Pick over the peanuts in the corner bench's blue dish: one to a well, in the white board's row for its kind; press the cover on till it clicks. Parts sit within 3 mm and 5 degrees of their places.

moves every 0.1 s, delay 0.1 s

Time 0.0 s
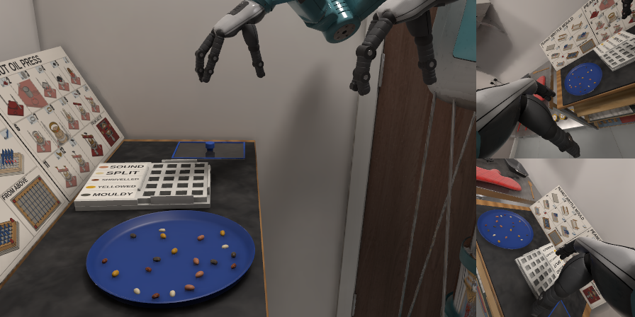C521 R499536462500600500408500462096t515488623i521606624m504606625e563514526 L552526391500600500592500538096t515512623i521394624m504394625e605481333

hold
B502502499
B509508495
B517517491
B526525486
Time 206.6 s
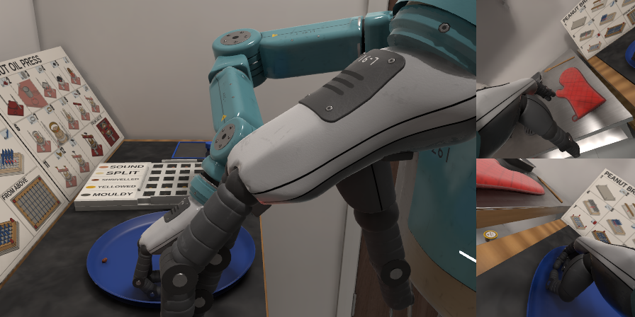C521 R478596370501599484402498481000t518537606i519555608m506544574e503529454 L507540298500600500598500519096t515512623i521394624m504394625e566528249

Rt500500499m500500497
Rt500502499i500497499
Rm500500497
Rm500500497
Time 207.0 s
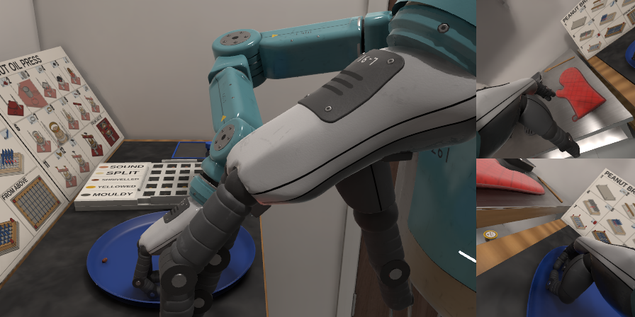C521 R478596370501599484402498481000t518536605i519555607m506544572e503529454 L507540298500600500598500519096t515512623i521394624m504394625e566528249

R501500501
R501498501m500500497
R501496500
R500494500t500504499m500500498e499493500
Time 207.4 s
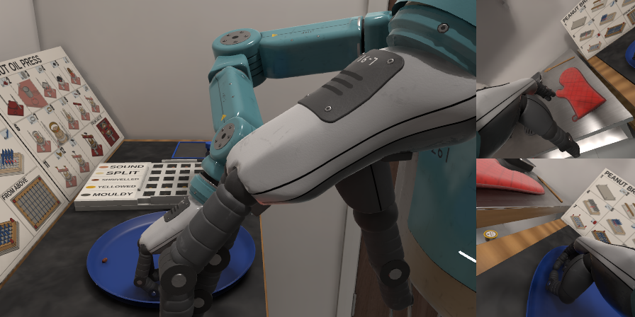C521 R478596370502599484402498481000t518536606i519554608m506544569e503528454 L507540298500600500598500519096t515512623i521394624m504394625e566528249

R500493500
R500492500
R500492500i501497498
R500492500t500502499i500498499
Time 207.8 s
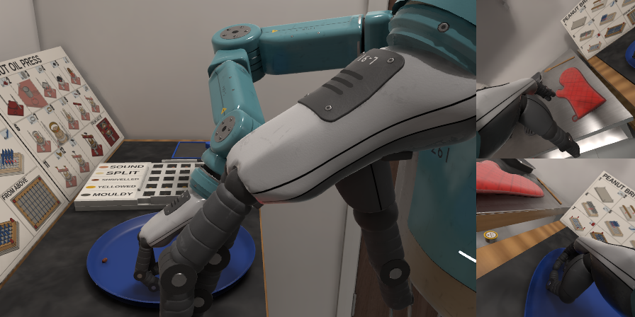C521 R478593370502599484402498481000t517536606i519554608m506544567e502526454 L507540298500600500598500519096t515512623i521394624m504394625e566528249

R500495500
R500498500i500498499m500500501
hold
hold
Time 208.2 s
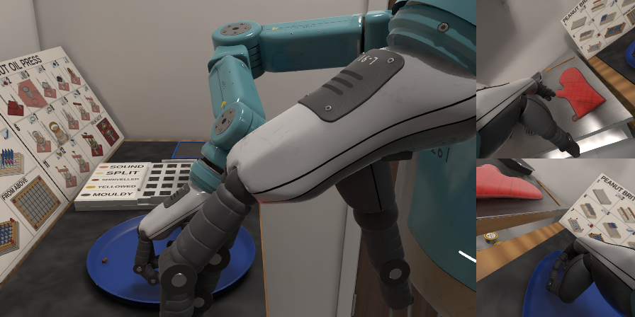C521 R478591370502599484402498481000t517536607i519554608m506544567e502525454 L507540298500600500598500519096t515512623i521394624m504394625e566528249

R500496503
R501493507
R503494513
R505497518
R506499525
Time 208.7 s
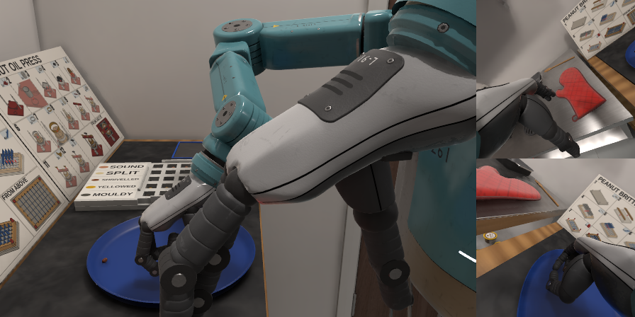C521 R479589373502599484402498481000t517536607i519554608m506544568e503524457 L507540298500600500598500519096t515512623i521394624m504394625e566528249

R508500531e512497532
R510500537e516495536
R510500541e520495539
R510500542e524496541
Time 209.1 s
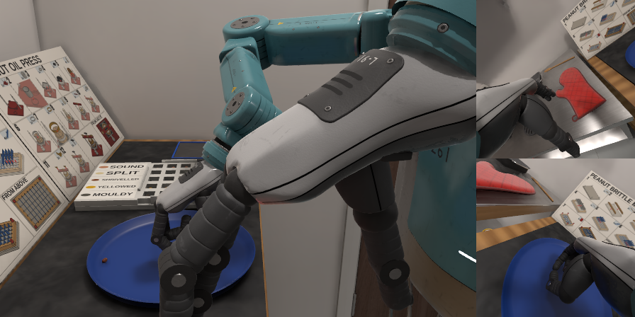C521 R482589386501599484402498481000t517536607i519554608m506544568e508523470 L507540298500600500598500519096t515512623i521394624m504394625e566528249

R510500542e528497540
R511500542e532497539
R511501542e536497539
R511501542e540498537
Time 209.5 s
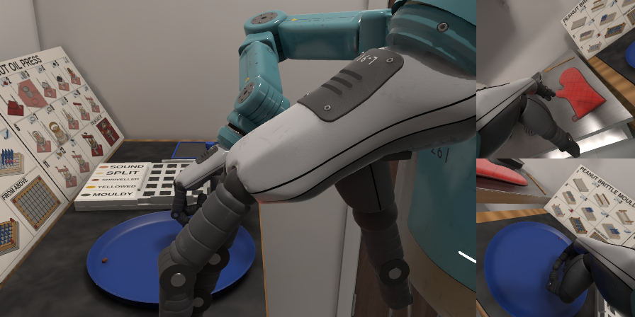C521 R487588404501599483402498481000t517536607i519554608m506544568e520521487 L507540298500600500598500519096t515512623i521394624m504394625e566528249

R510500542e542497532
R510500542
R509500542
R508501543
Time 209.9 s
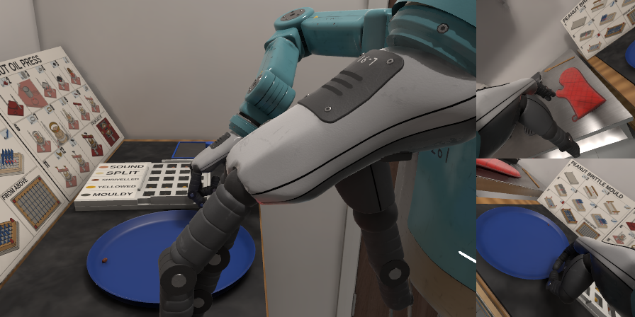C521 R491588422501599484402498481000t517536607i519554608m506544568e539520501 L507540298500600500598500519096t515512623i521394624m504394625e566528249

R504500544
R501500544
R499500543i500498499
R498500542t500502499
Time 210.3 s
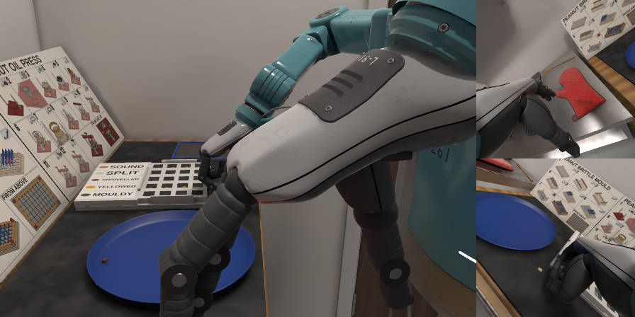C521 R494589440501599484402498481000t518538606i519552607m506544568e560520509 L507540298500600500598500519096t515512623i521394624m504394625e566528249

R498500527i500498499
Ri500498499m500500499
hold
R500500500
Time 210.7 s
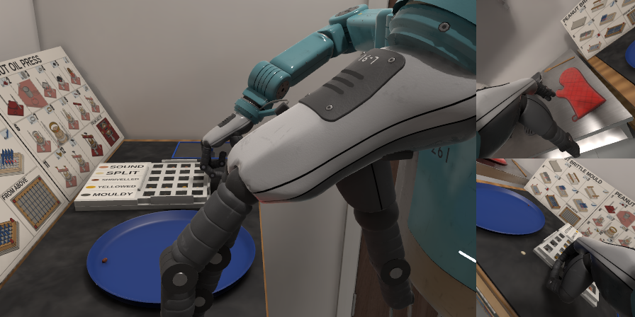C521 R494589452501599483402498481000t517539605i519551607m506544567e569519510 L507540298500600500598500519096t515512623i521394624m504394625e566528249

Rt500501500i500499500
Rm500500501
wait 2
R500498499500501500500i500498499
R501486495501505499500t500498503i499502503m500500501
